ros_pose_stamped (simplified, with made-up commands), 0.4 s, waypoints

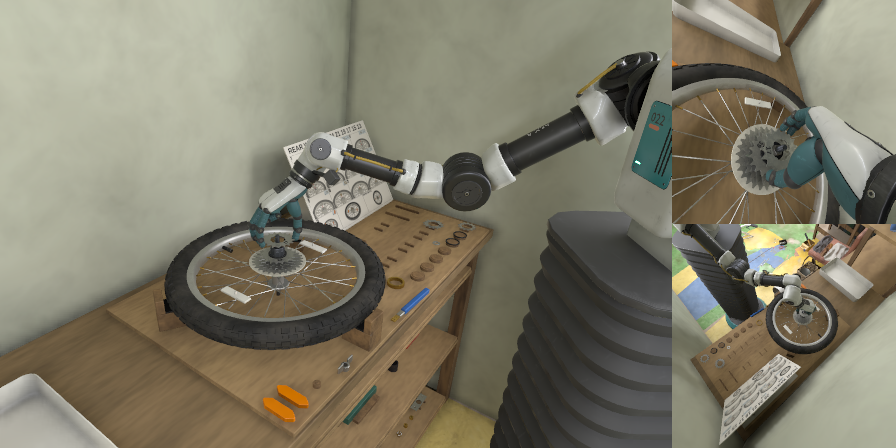R 648 -306 958, 2 1 -100, 92 39 2, 66, tips 15 6 124, 24 87 125, 6 88 125, -10 42 56, -22 42 51. Base. Camera 559 646 1477, -4 -89 -45, -100 2 4
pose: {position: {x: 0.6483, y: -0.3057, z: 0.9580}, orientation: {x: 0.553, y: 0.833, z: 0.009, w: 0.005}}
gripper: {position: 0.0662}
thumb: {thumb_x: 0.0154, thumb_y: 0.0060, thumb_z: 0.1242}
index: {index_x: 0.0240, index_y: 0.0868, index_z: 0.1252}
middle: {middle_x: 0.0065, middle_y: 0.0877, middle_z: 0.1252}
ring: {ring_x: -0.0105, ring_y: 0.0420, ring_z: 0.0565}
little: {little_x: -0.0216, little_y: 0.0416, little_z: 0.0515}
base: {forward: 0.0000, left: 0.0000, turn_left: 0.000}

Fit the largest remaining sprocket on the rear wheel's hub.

pose: {position: {x: 0.6486, y: -0.3043, z: 0.9511}, orientation: {x: 0.560, y: 0.828, z: 0.005, w: 0.005}}
gripper: {position: 0.0516}
thumb: {thumb_x: 0.0160, thumb_y: 0.0158, thumb_z: 0.1242}
index: {index_x: 0.0228, index_y: 0.0819, index_z: 0.1252}
middle: {middle_x: 0.0065, middle_y: 0.0834, middle_z: 0.1248}
ring: {ring_x: -0.0107, ring_y: 0.0423, ring_z: 0.0562}
little: {little_x: -0.0216, little_y: 0.0416, little_z: 0.0505}
base: {forward: 0.0000, left: 0.0000, turn_left: -0.001}
